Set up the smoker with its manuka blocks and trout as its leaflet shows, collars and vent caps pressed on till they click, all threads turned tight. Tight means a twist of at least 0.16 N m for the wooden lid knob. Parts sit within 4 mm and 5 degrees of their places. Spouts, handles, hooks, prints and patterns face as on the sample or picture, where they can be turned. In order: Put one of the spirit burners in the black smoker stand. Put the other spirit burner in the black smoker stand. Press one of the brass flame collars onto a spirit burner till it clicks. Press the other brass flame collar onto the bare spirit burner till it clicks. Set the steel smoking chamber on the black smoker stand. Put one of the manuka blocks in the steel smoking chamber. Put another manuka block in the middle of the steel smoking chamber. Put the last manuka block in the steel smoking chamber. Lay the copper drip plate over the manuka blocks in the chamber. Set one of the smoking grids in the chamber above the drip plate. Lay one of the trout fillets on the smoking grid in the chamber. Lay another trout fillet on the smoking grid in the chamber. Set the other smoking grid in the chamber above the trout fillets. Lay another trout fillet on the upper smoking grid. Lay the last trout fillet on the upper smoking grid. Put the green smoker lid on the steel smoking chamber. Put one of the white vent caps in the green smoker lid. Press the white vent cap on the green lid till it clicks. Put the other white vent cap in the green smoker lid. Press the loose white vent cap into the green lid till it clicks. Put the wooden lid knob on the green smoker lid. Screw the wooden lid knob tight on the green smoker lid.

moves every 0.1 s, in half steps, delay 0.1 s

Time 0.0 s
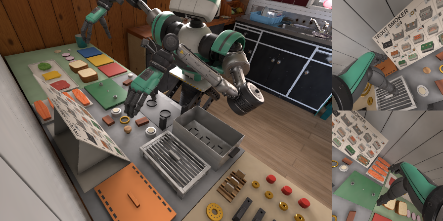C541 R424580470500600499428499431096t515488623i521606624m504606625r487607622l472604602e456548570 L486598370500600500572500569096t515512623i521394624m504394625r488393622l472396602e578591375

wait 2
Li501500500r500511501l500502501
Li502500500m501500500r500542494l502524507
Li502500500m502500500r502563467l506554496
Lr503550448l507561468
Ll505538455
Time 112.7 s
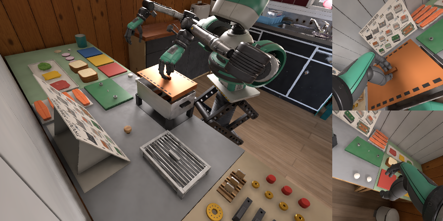C541 R458603534500600500416500446054t515512624i524581626m506581625r490540566l478540559e546578591 L508604430501600500574500567007t515465624i524443625m506443625r490457556l478458550e563554368

Le499504498
L502502499
hold
hold
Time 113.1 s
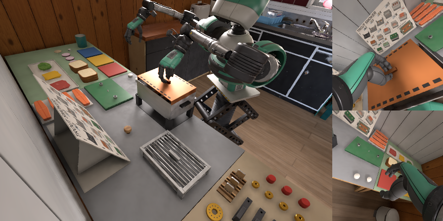C541 R459602533500600500416500446054t515512624i524581626m506581625r490540566l478540559e546578591 L508607430501600500574499567007t515465624i524443625m506443625r490457556l478458550e563554368

hold
hold
hold
L503500517498500504500
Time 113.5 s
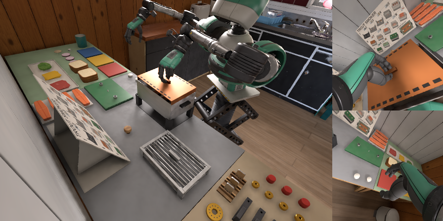C541 R458602533500600500416500446054t515512624i524581626m506581625r490540566l478540559e546578591 L508607430501600500574499567007t515465624i524443625m506443625r490457556l478458550e563554368

L505502532496500505500
L504504535495500503500e478484531
L502502527495500503500e485480527
L501502513e495480519
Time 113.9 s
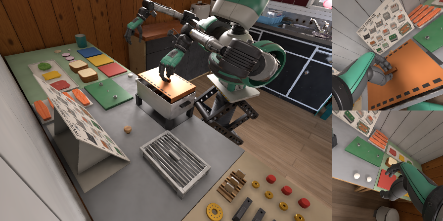C541 R458602534500600500416500446054t515512624i524581626m506581625r490540566l478540559e546578591 L509608436498600497574504567007t515465624i524443625m506443625r490457556l478458550e559552374

L502504503e502484508
L502510499e502492503
L500514500
L501520502
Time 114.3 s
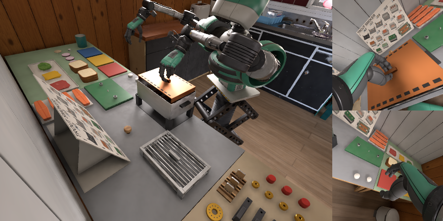C541 R459602533500600500416500446054t515512624i524581626m506581625r490540566l478540559e546578591 L509610436498600496574504567007t515465624i524443625m506443625r490457556l478458550e559550375

L501520502
L502514499
L502504499
Lt501487496m500507496
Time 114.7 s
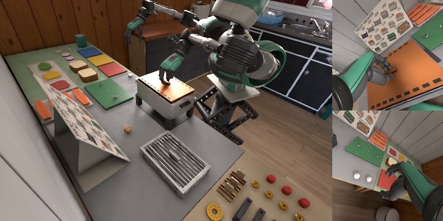C541 R458602533500600500416500446054t515512624i524581626m506581625r490540566l478540559e546578591 L509614436498600496574504567007t515465624i524443625m506443625r490457556l478458550e558552375

hold
hold
L500512500
L502528499503498501500
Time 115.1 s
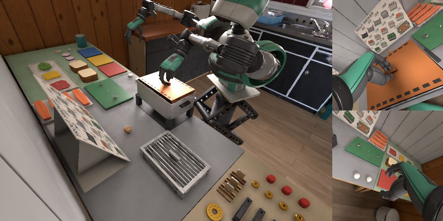C541 R459602533500600500416500446054t515512624i524581626m506581625r490540566l478540559e546578591 L509615436498600496574504567007t515466624i523443625m506443624r490457556l478458550e557552375

L502538499
L502538499
L500540500
L501542502
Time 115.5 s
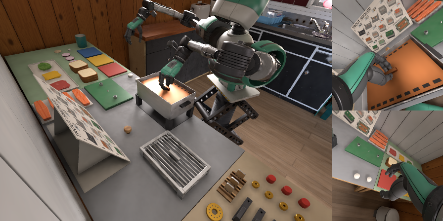C541 R459602533500600500416500446054t515512624i524581626m506581625r490540566l478540559e546578591 L509624436497600498574504567007t515466624i523443625m506443624r490457556l478458550e555556375

L500542500e489514509
L500544500e490512506
L500540500
L502534499
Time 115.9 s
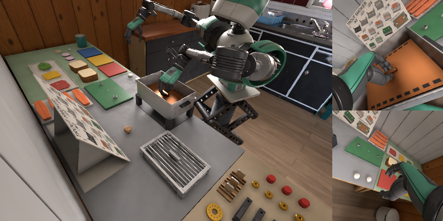C541 R459602533500600500416500446054t515512624i524581626m506581625r490540566l478540559e546578591 L509633436497600498574504568007t515466624i523443625m506443624r490457556l478458550e553560376

L503518501
hold
hold
L500498500
hold
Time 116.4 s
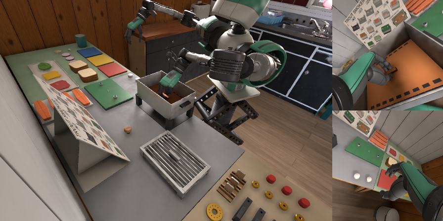C541 R459602533500600500416500446054t515512624i524581626m506581625r490540566l478540559e546578591 L509635436498600498574503567007t515465624i523443625m506443624r490457556l478458550e553561376

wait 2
L500496500t501493498i499504499m500503499
L500492500t500501500i500501500m500501500
Li500499500m500499500
L502490499t500501500i500498500m500498500
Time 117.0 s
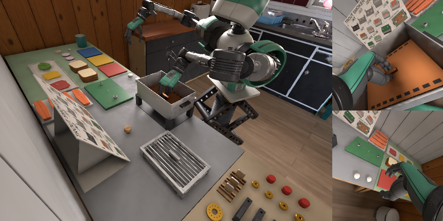C541 R458602533500600500416500446054t515512624i524581626m506581625r490540566l478540559e546578591 L509634436497600498574504567010t515468624i524443626m506442625r490457556l478458550e553561376

L503474501t500501500i500497500m500497500
L502450499t500502500i500497500m500497500
L500424496t500507500i500491500m500492500r500502504l500501503e521464493
L501408486e532458484
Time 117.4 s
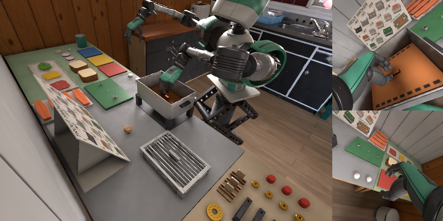C541 R458602533500600500416500446054t515512624i524581626m506581625r490540566l478540559e546578591 L509625436497600498574504568018t515470624i524438625m506437625r490457557l478459551e555556375

L506412462r500502507l501502506e549466465
L511430434501502497500m500498500l500501503e565484444
L511462411r500500504e578502430
L512486396m500499500r500500502l500500502
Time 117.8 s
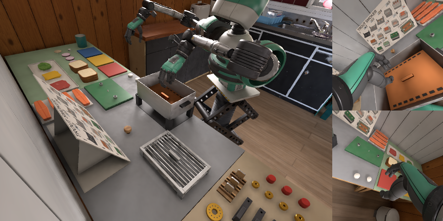C541 R459602533500600500416500446054t515512624i524581626m506581625r490540566l478540559e546578591 L510610424498600498574503567027t515474624i524432626m506432625r490459563l478460556e568552364

L514504393r500500502
L513506394
L513506394502500499500r500500501l501500502
L514506395e594536460
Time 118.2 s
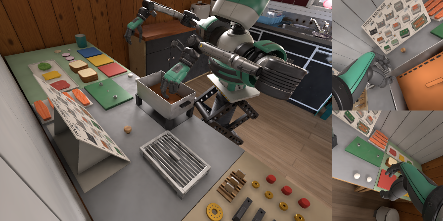C541 R459602533500600500416500446054t515512624i524581626m506581625r490540566l478540559e546578591 L513611401499600499575502567028t515475624i524432626m506432625r490459565l478460558e587560351

L513506394
L513506394
L513508394499500498500
L514508395
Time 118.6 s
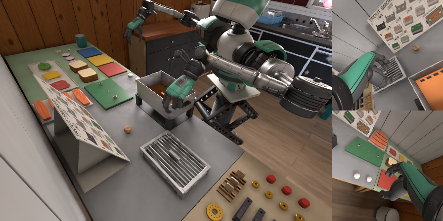C541 R459602533500600500416500446054t515512624i524581626m506581625r490540566l478540559e546578591 L516612379499600500575501567028t515475624i524432626m506432625r490459566l479460559e606569346

L514510395
L513518398500500500500
L511540411
L508566429500500500500
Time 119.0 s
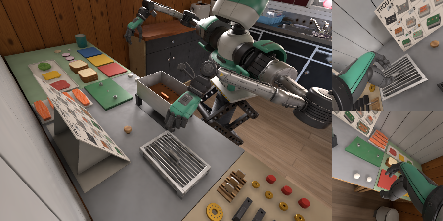C541 R459602533500600500416500446054t515512624i524581626m506581625r490540566l478540559e546578591 L518617358500600500575500566028t515475624i524432626m506432625r490459566l479460559e618576346

L506588458
L503594482500500500500
L501580497
L500556500
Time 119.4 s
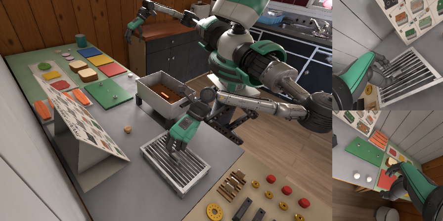C541 R459602533500600500416500446054t515512624i524581626m506581625r490540566l478540559e546578591 L519635352500600500575499566028t515475624i524432626m506432625r490459566l479460559e621579346

L498528501
L501510502
hold
hold
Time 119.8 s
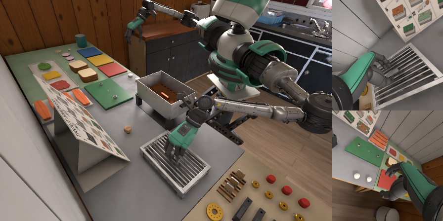C541 R459602533500600500416500446054t515512624i524581626m506581625r490540566l478540559e546578591 L519639352500600500575500566028t515475624i524432626m506432625r490459566l479460559e621580346

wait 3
L502506499
L503512498
L503516498
L502516499
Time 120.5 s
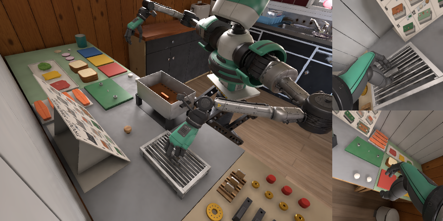C541 R459602533500600500416500446054t515512624i524581626m506581625r490540566l478540559e546578591 L519641352500600500575500566028t515475624i524432626m506432625r490459566l479460559e621580346

L500520500
L500522500
L501516502
hold
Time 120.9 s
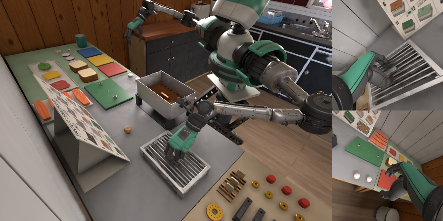C541 R459602533500600500416500446054t515512624i524581626m506581625r490540566l478540559e546578591 L519645352500600500575500566028t515475624i524432626m506432625r490459566l479460559e620580346

hold
hold
Lt500496500i500505500m500504500
hold
Lt500496500i500506500m500504500
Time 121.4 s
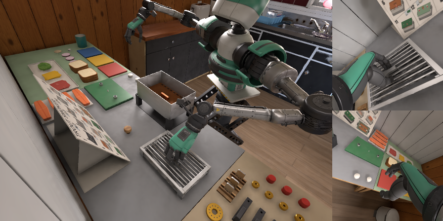C541 R459602533500600500416500446054t515512624i524581626m506581625r490540566l478540559e546578591 L519645352500600500575500566024t515473624i524434626m506434625r490459566l479460559e620580346

Lt500497500i500501499m500505500
Lt500497500
Lt500497500i500499500m500505500
Lt500497500i500499500m500505500
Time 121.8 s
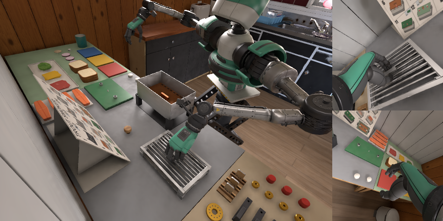C541 R459602533500600500416500446054t515512624i524581626m506581625r490540566l478540559e546578591 L519645352500600500575500566016t515469624i524436625m506439625r490459566l479460559e620580346

Lt500497500i500499500m500505500
Lt500497500i500499500m500499500
Lt500498499i500501500m500501499
Lt501493498i499504499m500504498r500500498l500500499
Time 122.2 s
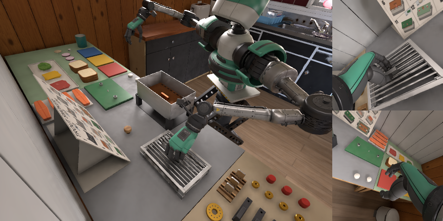C541 R459602533500600500416500446054t515512624i524581626m506581625r490540566l478540559e546578591 L519645352500600500575500566013t515466624i524435625m506441626r490459566l479460559e620580346

Lt501489497i499506499m500508497r500500497l500500497
L500488500t501488497i499505499
L500464500i500504499m499508497r500500497l501500498
L500432500t501489496i500504499m499510496r500500497l501499498
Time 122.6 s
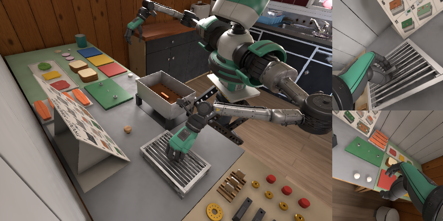C541 R458602533500600500416500446054t515512624i524581626m506581625r490540566l478540559e546578591 L519642352500600500575500566008t516464624i523440625m506442626r490460562l479460556e621580346

L500406500t500489496i500505499l501499498
L500392500r500500497l500500498
L498390501t499488496l500500498
L497394511
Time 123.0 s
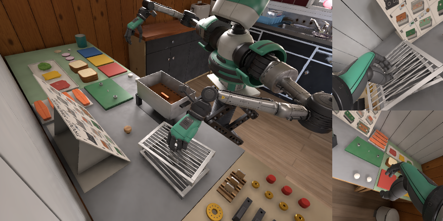C541 R459602533500600500416500446054t515512624i524581626m506581625r490540566l478540559e546578591 L519624352500600500575500566008t516464624i523440625m506443625r490460560l479460554e622578346

L495400531r500499498l500499498
L492420558
L486450584e452470500
L484476601t499488496m500508497r500499499l500499499e441464502
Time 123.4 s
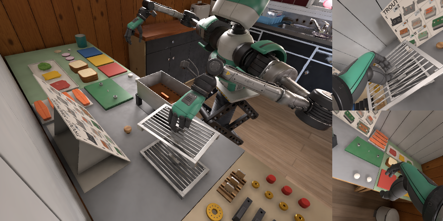C541 R459602533500600500416500446054t515512624i524581626m506581625r490540566l478540559e546578591 L518606360500600500575500566008t516464624i523440625m506443625r490459557l478459552e615573346

L485492606
L486502607500498500500
L486504607t498488496m499508496r499499499
L484502608e414466519
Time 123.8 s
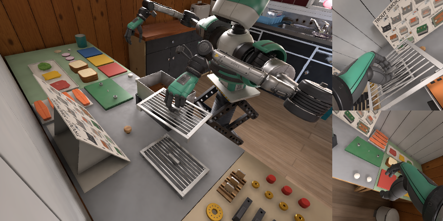C541 R459602533500600500416500446054t515512624i524581626m506581625r490540566l478540559e546578591 L515605385500600500574501567008t516464624i523440625m507443626r490458556l478458551e600567347

L484502608e412462527
L486502607e409462538
L486502607e409464546
L485500606
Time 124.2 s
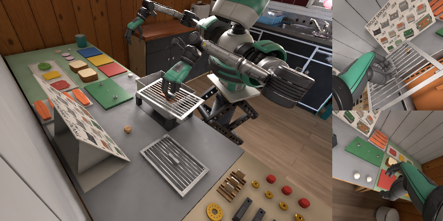C541 R459603533500600500416500446054t515512624i524581626m506581625r490540566l478540559e546578591 L512606405500600500574501567008t516464624i523441625m506443626r490457556l478458551e580559354

L485500606
L488504592
L491500572
L494500542
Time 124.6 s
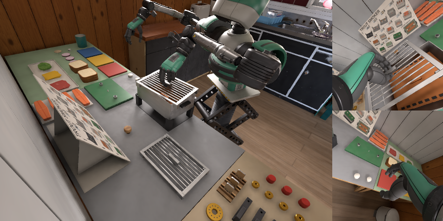C541 R458603533500600500416500446054t515512624i524581626m506581625r490540566l478540559e546577591 L509607426500600500574501567008t516464624i523441625m506443626r490457556l478458551e564555366

L498500517
hold
hold
hold
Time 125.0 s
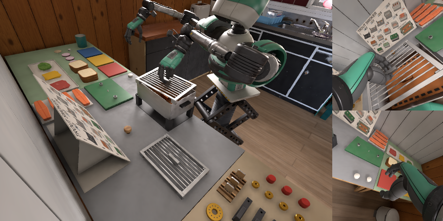C541 R459602533500600500416500445054t515512624i524581626m506581625r490540566l478540559e546577591 L509607429500600500574500567008t516464624i523441625m506443626r490457556l478458551e563555368

hold
hold
hold
L503498517498508501500e494492510
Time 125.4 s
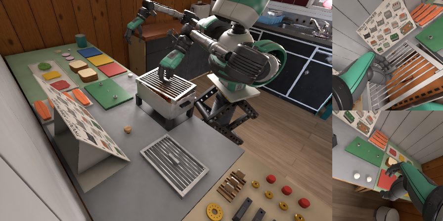C541 R458602533500600500416500446054t515512624i524581626m506581625r490540566l478540559e546577591 L508607429500600500574500567008t516464624i523441625m506443626r490457556l478458551e563555368

L506502534496516505500e489492513
L506504535497518506500e490492515
L503504526499514505500
L502502512
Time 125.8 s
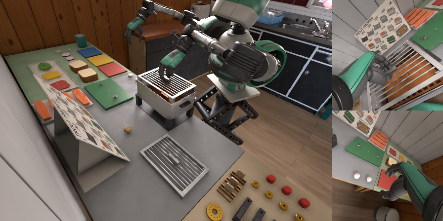C541 R458602533500600500416500446054t515512624i524581626m506581625r490540566l478540559e546578591 L509608435497600498581504559008t516464624i523441625m506443626r490457556l478458551e561554370

L502504503
L500510500
L500516500
L501520502
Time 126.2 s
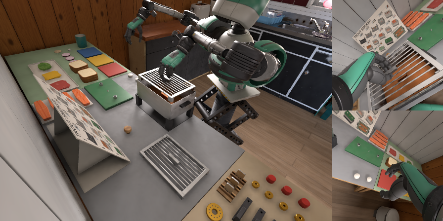C541 R459602533500600500416500446054t515512624i524581626m506581625r490540566l478540559e546578591 L509610436496600498582504558008t515464624i523441625m506443626r490457556l478458551e560555370

L501522502
L502514499
hold
hold
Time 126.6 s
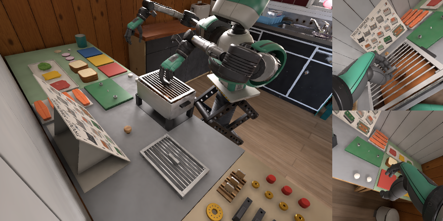C541 R458602533500600500416500446054t515512624i524581626m506581625r490540566l478540559e546578591 L509613436496600498582504558008t515464624i523441625m506443626r490457556l478458551e560556370

hold
hold
L500484500
L500468500
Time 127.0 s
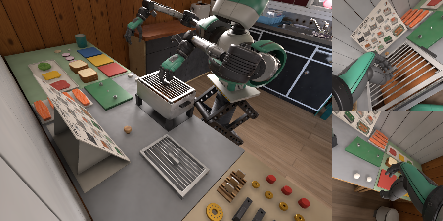C541 R459602533500600500416500446054t515512624i524581626m506581625r490540566l478540559e546578591 L509613436496600498582504558008t515464624i523441625m506443626r490457556l478458551e560556370

L500460500
L500464500
L500478500
hold
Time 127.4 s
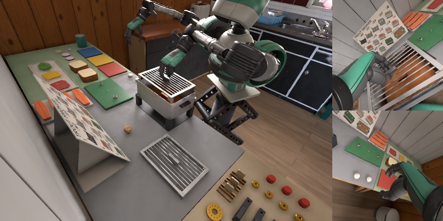C541 R459602533500600500416500446054t515512624i524581626m506581625r490540566l478540559e546578591 L509606436496600498582504558008t515464624i523441625m506443626r490457556l478458551e561554370

hold
hold
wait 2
Lt498489496
hold
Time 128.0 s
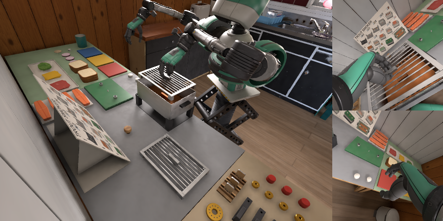C541 R459602533500600500416500446054t515512624i524581626m506581625r490540566l478540559e546578591 L509606436496600498582504558008t515464624i523441625m506443626r490457556l478458551e561554370

hold
L502506499498498501500
L504514500497498502500
L504520500
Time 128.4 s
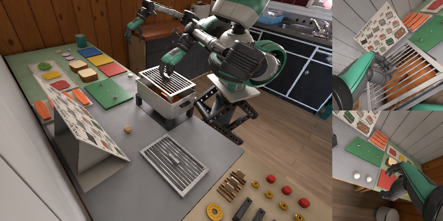C541 R459602533500600500416500446054t515512624i524581626m506581625r490540566l478540559e546578591 L509607436495600497581505558008t515465624i523441625m506443626r490457556l478458551e560554371

L502522499e498502501
L500524500
L500522500
L502524499
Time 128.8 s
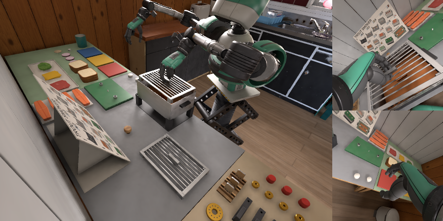C541 R459602533500600500416500446054t515512624i524581626m506581625r490540566l478540559e546578591 L510610436494600497581507558007t514464623i523441625m506443626r490457556l478458551e560554371

Lt502488496
hold
L499522498499500498500
hold
